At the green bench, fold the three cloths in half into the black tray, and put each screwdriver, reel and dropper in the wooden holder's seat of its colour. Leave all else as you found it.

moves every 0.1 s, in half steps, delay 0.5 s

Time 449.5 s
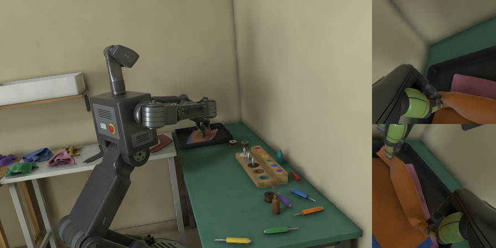C516 R508648696502600505589496545000t515537625i517551626m506545563r490543556l478542551e514589612 L513647744511599503417511446000t516461625i519448626m506455562r490457556l478458551e414592711

R482490496498500506500 L484488498496502508500
R482492496496502506500 L484490496498502506500
R480496496496502506500 L484494496496502506500
R480498496498502506500 L482498498496500506500
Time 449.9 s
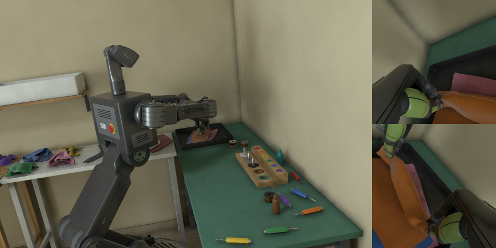C516 R507646696500600504589499545000t515537625i517551626m506545563r490543556l478542551e514588612 L511645744508600501415508447000t516461625i519448626m506455562r490457556l478458551e413591711

R480498498498502506500 L484498498498500504500
R484498498 L486498496498502504500
R490498496500500502500 L490498496
R494500496500500502500 L494498498
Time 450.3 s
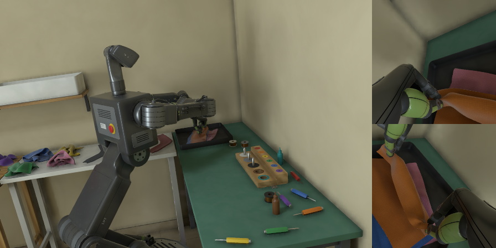C516 R503644696495600502590504544000t515537625i517551626m506545563r490543556l478542551e513587613 L508643744503600498414501448000t516461625i519448626m506455562r490457556l478458551e413589712

hold
R498498498 L498496496
hold
hold
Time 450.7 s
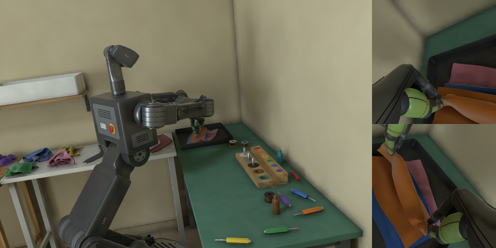C516 R498644696491600500590508543000t515537625i517551626m506545563r490543556l478542551e511587615 L504643744499600495414497449000t516461625i519448626m506455562r490457556l478458551e411589712

L500498498
hold
R506496496 L504496496
R512494496500500498500 L508496496502498498500
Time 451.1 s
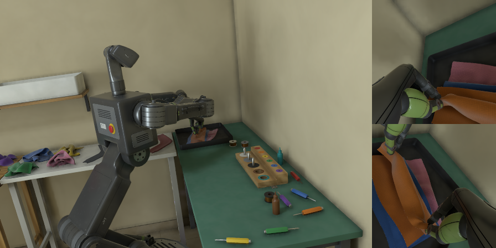C516 R497645695490600500590509543000t515537625i517551626m506545563r490543556l478542551e511588615 L504643744499600495414496449000t516461625i519448626m506455562r490457556l478458551e410589713

R520492498502498494500 L516494496504496494500
R530490498504498492500 L524492496506496492500
R538488496506498492500 L530492496506494490500
R542486496506496490500 L532492496508492490500
R544486496506496490500 L532492496508494490500
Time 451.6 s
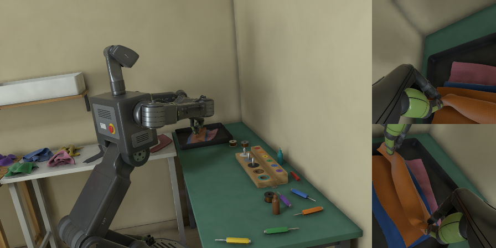C516 R498644695491600500590509543000t515537625i517551626m506545563r490543556l478542551e511587615 L504643744499600495414497449000t516461625i519448626m506455562r490457556l478458551e411589712

R542488498504498490500 L534492496508494490500
R544492498504500492500 L534496498506494492500
R544494498504498494500e510506490 L536498496504496494500
R546498498 L538498498
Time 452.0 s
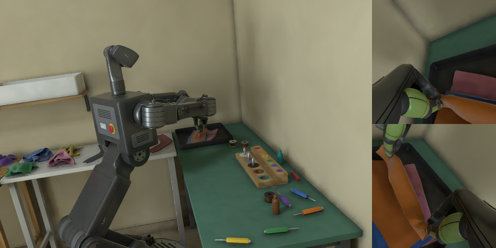C516 R506643695497600503589502545000t515537625i517551626m506545563r490543556l478542551e514586613 L510642744506600499416504446000t516461625i519448626m506455562r490457556l478458551e413589712

R546500498 L538500498
R544504498 L536502498
R538510498 L532506496
R528520498 L524512496
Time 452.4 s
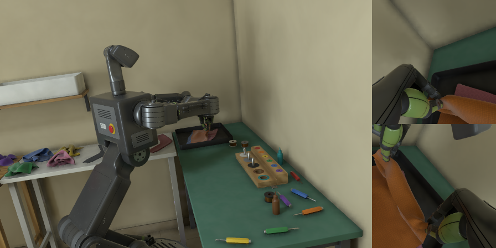C516 R516641695503600506589494546000t515537625i517551626m506545563r490543556l478542551e517584610 L518642744512599504419512442000t516461625i519448626m506455562r490457556l478458551e418590709

R520526498 L514520498
R510528498 L504522496
R498528498 L494522496
R482524496 L480518496
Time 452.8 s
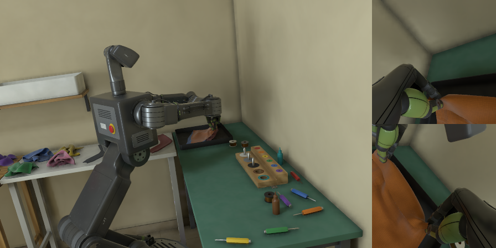C516 R526642696504600506588493546000t515537625i517551626m506545563r490543556l478542551e519585607 L527643744513599505420513442000t516461625i519448626m506455562r490457556l478458551e428590704

R470516496 L468512496
R462508496 L458506496500502500500
R458504496500502500500 L454504496
R458502496498502502500 L456502496498504502500
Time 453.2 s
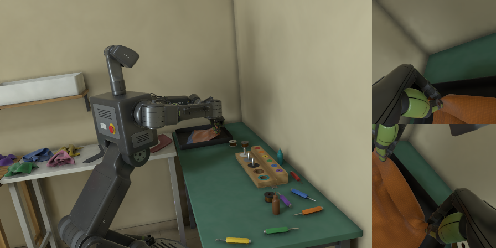C516 R529648696504600506588494546000t515537625i517551626m506545563r490543556l478542551e519588606 L530647744513599505420513442000t516461625i519448626m506455562r490457556l478458551e434592698

R464500496498502502500 L464500494
R474500498 L474498494
R486498498 L484498496500502500500
R494498496
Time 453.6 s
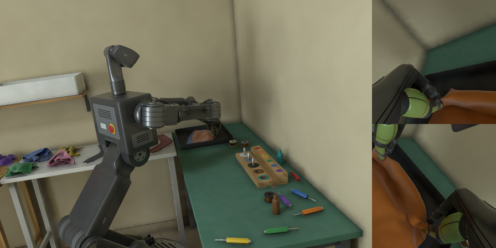C516 R522652695504600506589493546000t515537625i517551626m506545563r490543556l478542551e517590608 L521651744513599505419513443000t516461625i519448626m506455562r490457556l478458551e423594705

hold
hold
hold
R498496498 L498498498
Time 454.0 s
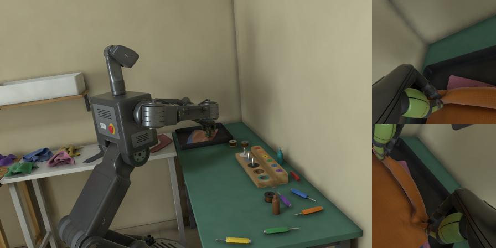C516 R516653695503600505589495545000t515537625i517551626m506545563r490543556l478542551e516591609 L515651744512599504418512444000t516461625i519448626m506455562r490457556l478458551e417594709

R496498498 L496498498
R490498498 L494500496
R486500496 L494502496
R482500496 L494502496
R480500496 L492502498500502502500
R482500498 L492502498
